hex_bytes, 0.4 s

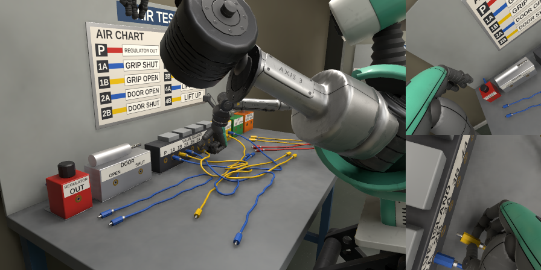R -6 365 1070, -66 72 -21, 49 62 61, 1, tips 18 35 106, 19 58 108, 6 45 63, -10 43 56, -22 42 51. L -87 -83 645, 0 100 0, 83 0 -56, 96, tips 15 12 123, 21 -106 124, 4 -106 125, -13 -107 122, -28 -104 102. Base. Camera 404, 0 27 96, 100 0 0

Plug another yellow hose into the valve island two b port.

83880980F7ED6AA744FFF800800800800800800800800800800800800800800800800800800800800800000800800800800800800800800800800800800800800800800800800
